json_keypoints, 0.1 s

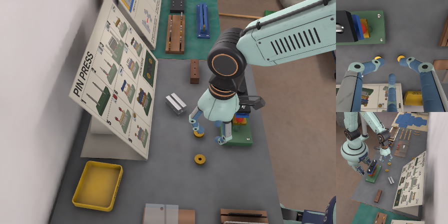R 411 -17 105, 1 0 -100, 20 98 0, 40, tips 0 -28 146, 24 14 146, -25 14 146. Base. Camera 356 408 689, 25 -58 -78, -92 -39 0
{"arm": {"points": [409.4, -17.0, 225.2, 404.5, -46.4, 105.1, 416.6, 12.7, 105.3], "thumb": [0.0, -27.8, 146.5], "index": [24.2, 13.8, 146.5], "middle": [-24.9, 14.3, 146.2]}, "base": [0.0, 0.0, 0.000]}

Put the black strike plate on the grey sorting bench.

{"arm": {"points": [399.2, -58.3, 268.2, 389.6, -82.2, 148.1, 409.7, -34.5, 148.2], "thumb": [0.0, -25.6, 146.0], "index": [21.0, 12.3, 146.0], "middle": [-21.4, 12.3, 145.7]}}
